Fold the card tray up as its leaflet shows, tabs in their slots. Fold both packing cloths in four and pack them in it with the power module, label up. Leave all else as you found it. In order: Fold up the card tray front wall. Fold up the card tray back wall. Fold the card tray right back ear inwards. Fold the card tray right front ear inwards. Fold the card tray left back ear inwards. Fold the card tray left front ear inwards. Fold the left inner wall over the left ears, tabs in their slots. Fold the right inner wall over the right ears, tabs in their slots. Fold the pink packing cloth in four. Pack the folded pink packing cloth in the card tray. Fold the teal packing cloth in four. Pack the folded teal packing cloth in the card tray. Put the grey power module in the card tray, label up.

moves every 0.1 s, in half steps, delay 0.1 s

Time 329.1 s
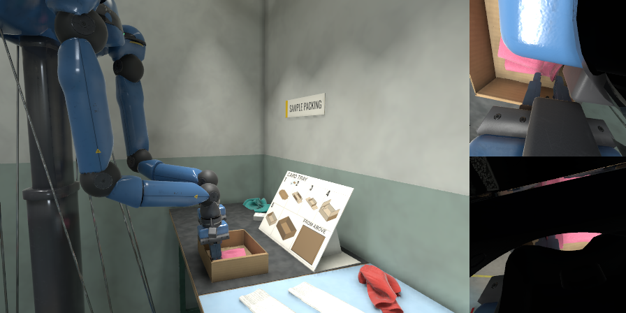C505 R485610469510599503595489529004e414531426 L483601494510599503405510470026e406530526

L532486517498472506507
L538492519496468507500
L539492517496466505511
L539490517498466506500
L538490519496466505503
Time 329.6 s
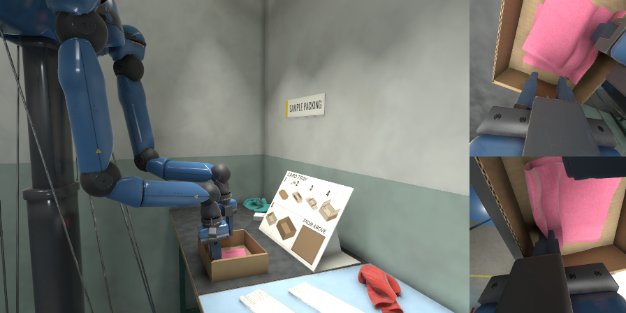C505 R485610469510599503595489529004e414531426 L493598498504600502418504443037e416529523

L538490519496466505500
L535492515498466506500
L525498506499466504500
L513504498500466500500
L506506496500468500500
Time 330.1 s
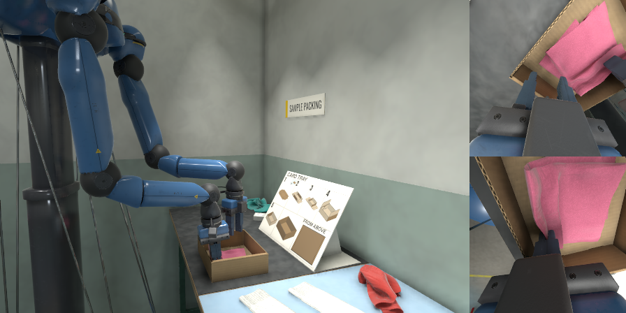C505 R485610469510599503595490529004e414531426 L501597501500600500441500419040e425526522

L504506495500468500500
L504506493500466500500
L506506494500466500503
L506506496500466500500
L506506494501466498500
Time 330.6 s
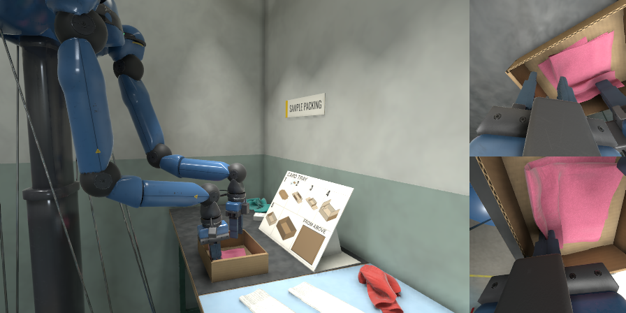C505 R485610469510599503595489529004e414531426 L502599500500600500467500406040e427526521

L506506494500468500500
L506506496500468500500
L506506496500466500500
L506506494498466499500
L506506494498468499500
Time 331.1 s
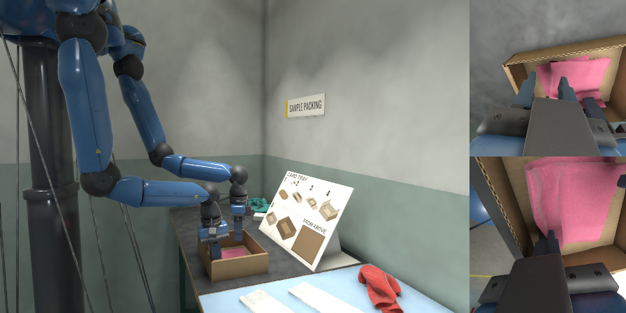C505 R485610469510599503595489529004e414531426 L504601498500600500502500400043e429524520

L504508495500468500500
L506506496500466500500
L506506496500468500500
L503502497500482500500
L501500498500494500500
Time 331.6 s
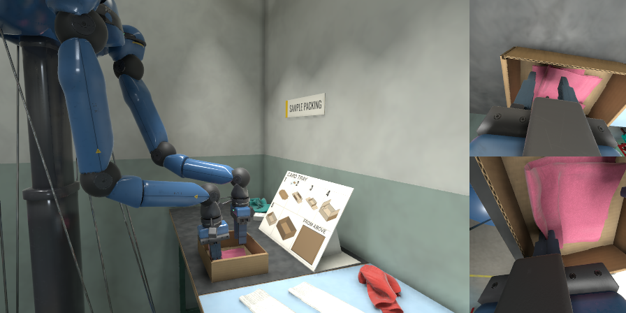C505 R485610469510599503595489529004e414531426 L505603497500600500528500404043e431524519

hold
hold
L499512496500510500500
L500526494500520500497
L501532492501524498500
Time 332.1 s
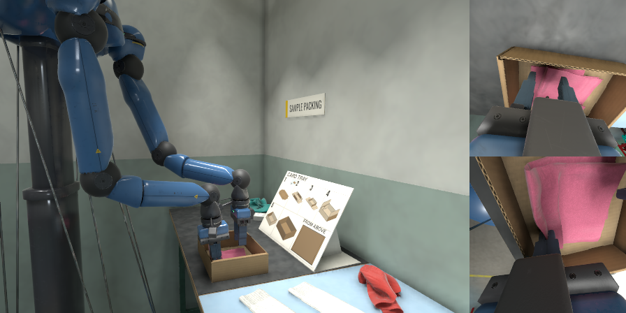C505 R485610469510599503595489529004e414531426 L505605496500600500522500403043e433523519

L501530492501522498500
L501522496500512500500
L501514498
L498514499
L500512500500500500495
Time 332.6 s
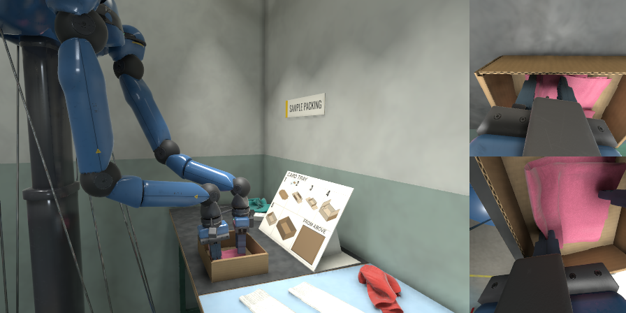C505 R485610469510599503595489529004e414531426 L506611495500600500512500401040e435522517

L499506502
L499502502500500500494
L499500502
L499498502500500500495
L499500504
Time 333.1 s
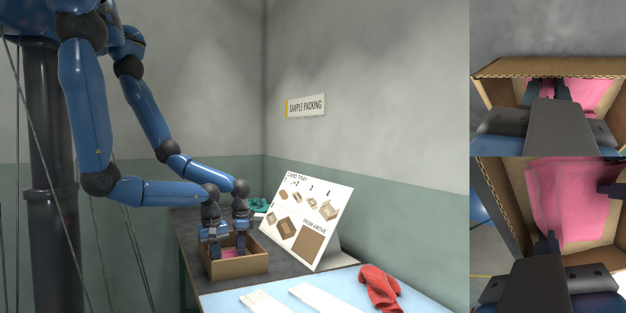C505 R485610469510599503595489529004e414531426 L506613495500600500512500401024e436521517

L499500504500500500494
hold
L499500502500500500495
hold
L499500502500500500496
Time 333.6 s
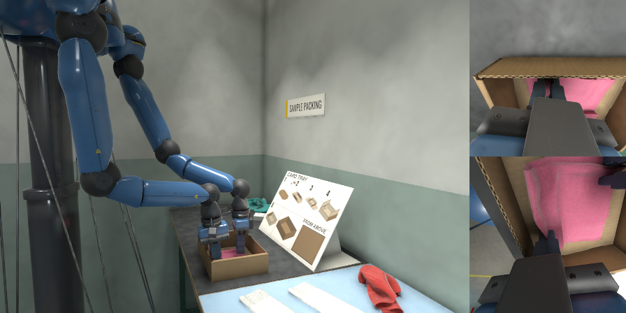C505 R485610469510599503595489529004e414531426 L505613496500600500512500401013e436521518

L499500504
hold
hold
L498498499500500500497
hold
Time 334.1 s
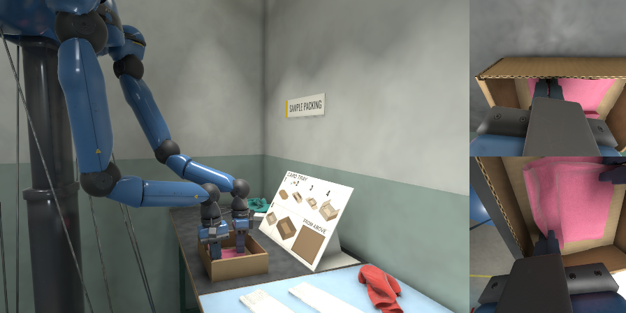C505 R485610469510599503595489529004e414531426 L505613496500600500512500401003e435522518

L500500500500500500497
L500500500
hold
L500498500500500500504
hold
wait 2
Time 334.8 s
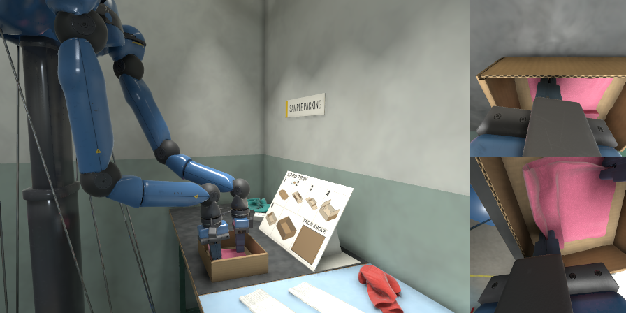C505 R485610469510599503595489529004e414531426 L505612496500600500512500401002e435522518

hold
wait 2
L499496502
L499490502
L497488503
L497490503
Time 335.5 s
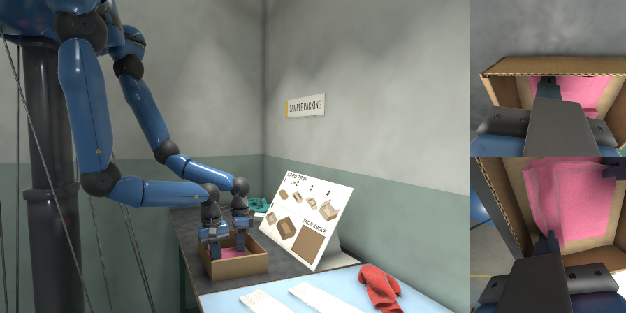C505 R485610469510599503595489529004e414531426 L505611497500600500512500401002e434522518

L498494506500496500500
L499496508500494500500
L497498510500492500500
L497500510500492500500
L497500510500492500500
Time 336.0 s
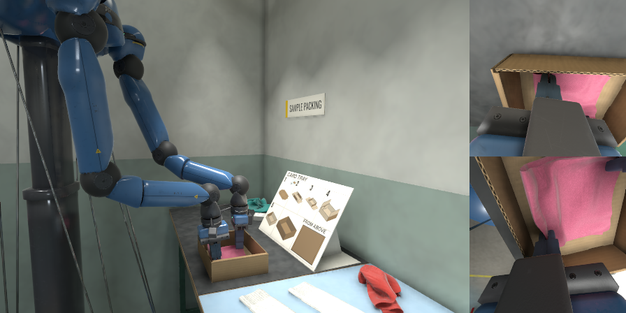C505 R485610469510599503595489529004e414531426 L504610499500600499518499402002e432523520

L496500511500492500500
L496500511500492500500
L497500510500492500500
L498506506
L499510502
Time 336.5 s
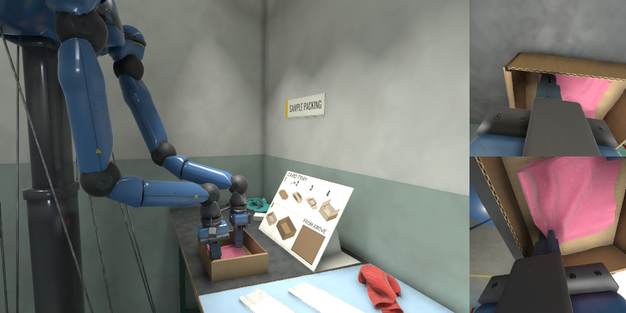C505 R485610469510599503595489529004e414531426 L503611501500600499524499403002e431524521

hold
hold
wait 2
R502500501500500500510 L500500500500500500510
R504500501500500500507 L500500500500500500508
hold
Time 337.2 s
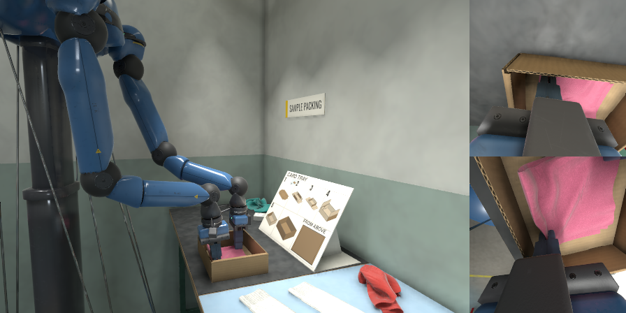C505 R486610469510599504595489529004e414531426 L504611501500600499524499403002e432524521

R504500499499500502513 L500500500500500500513
R504498499
R504498501500500500510 L500498500500500500510
R503498503
R503496503 L498496499
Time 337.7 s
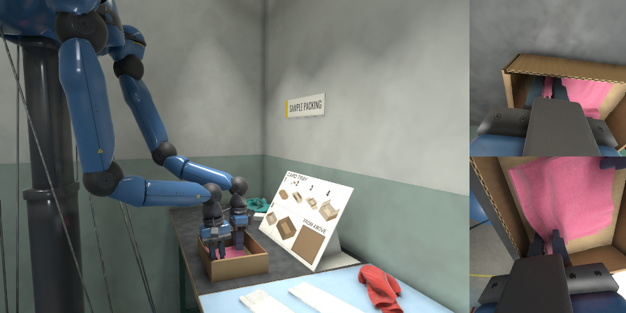C505 R487610469509600503595490529022e416531427 L504611501500600499524499403020e432524521

R504484501 L498486499
R504472501 L500472500
R502466501 L500466500
R503462499500500500509 L497464501502500501510
R512452489 L497452503
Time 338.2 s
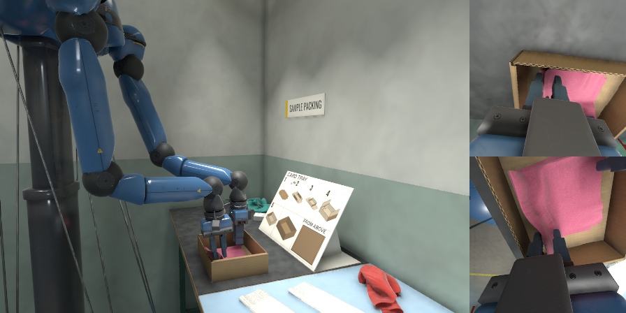C505 R488604469509599503595490529022e415531426 L504605501500600499524499403020e429524521

R521444479500500500518 L496438507500500500520
R524440476 L493434510
R522442478 L493438510
R513464485 L496462505
hold
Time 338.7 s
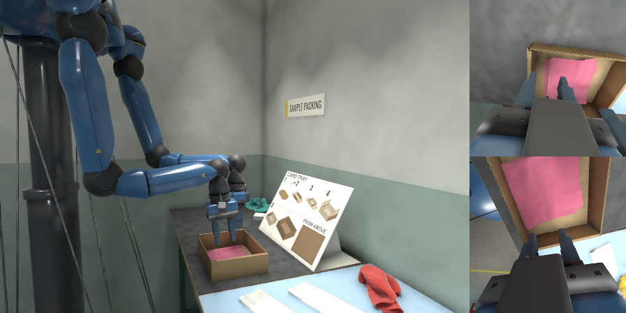C505 R493589464510599504595490529040e416531426 L502589503500600500524500403040e424526523

L500500500
hold
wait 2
R499480508501514498503 L503482530501498496500
R501462517504528499500 L506466561502498494503
R502456521506532500500 L505460571502498494500
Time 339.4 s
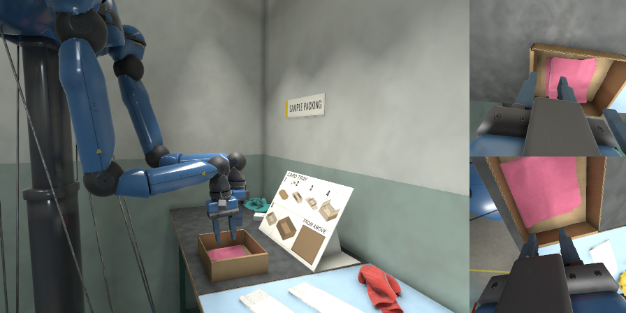C505 R493586465510599504597489521040e416531427 L503586508502600500525500403040e423527525

R501458523504534499505 L505460569502498494505
R502456521504534499500 L505462569502498494500
R502456520505534497500 L506462567502498494500
R502458520505532497500 L506460567502498494500
R500458519506532500504 L506460567504498495503
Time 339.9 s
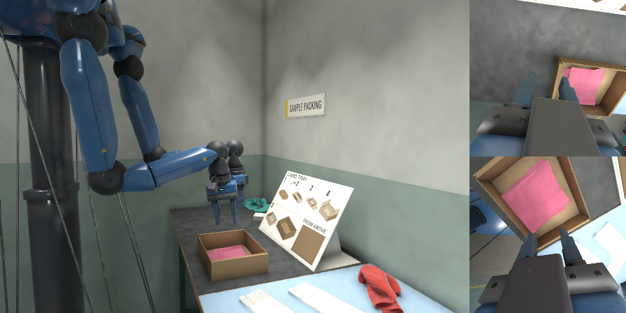C505 R494574471513599505599487489045e418530428 L504575527508600501527499404045e421528529

R502456520506534500500 L508462568504498495500
R502458521504534499500 L507462569502498494500
R502458521504532499500 L507460569502498494500
R501460517506530500500 L505462563502498494500
R501476511504520499500 L502478539
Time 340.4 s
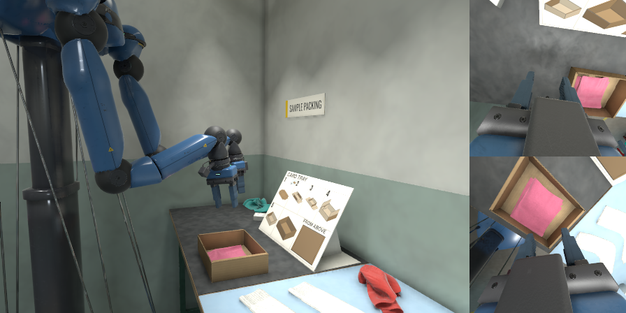C505 R494562476516599505590488458049e422530432 L506564546513599503529499404048e422527534

hold
L500500500
hold
hold
R500498500
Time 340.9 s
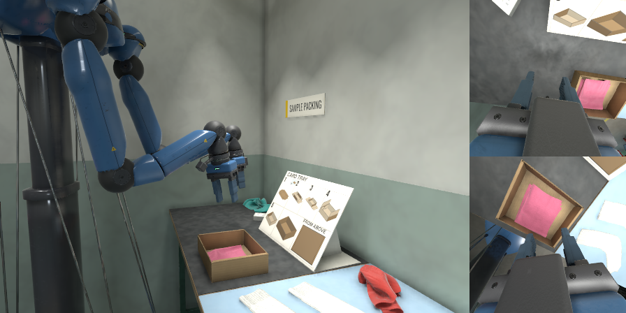C505 R494560477516598506587488452049e423529432 L506563549514599504529499404048e423527534

B500503500
B501511502
B502523503
R498500506 B503534504
B504543506
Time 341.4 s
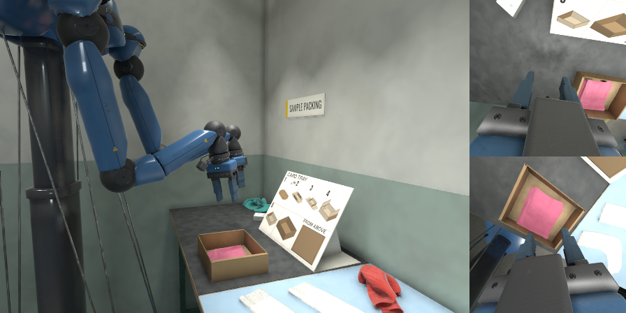C505 R494560483516598506587489453049e422529441 L506562555514599504529500404048e422527543

B504549507
B504553507
B504553507
B505550507
B504545506
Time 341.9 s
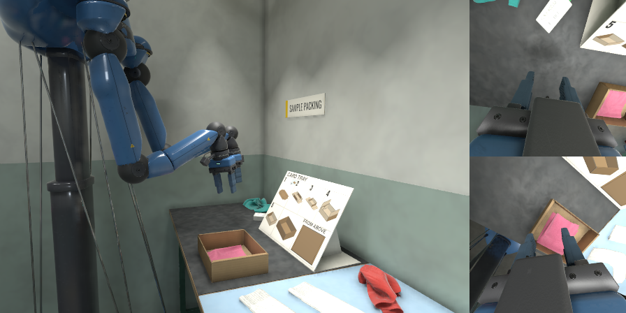C505 R493560513516599506589488455049e422530465 L503563586514599504532499405048e420527567

B503539505
B502530504
B502518503
B501507501
hold
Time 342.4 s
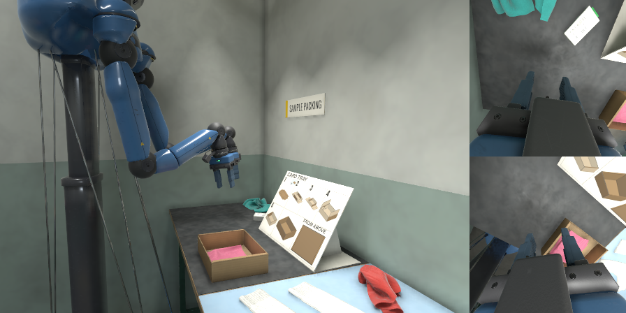C505 R491560536516599506589488457049e422529486 L500563608514599504534499406048e417527588

hold
hold
hold
hold
hold
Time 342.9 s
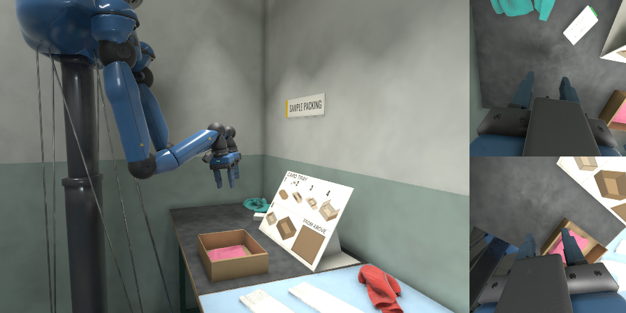C505 R492560533516598507589488457049e422530485 L500562606513599504533500406048e418527587

hold
hold
hold
hold
R500508500e500508500 L500508500e500508500
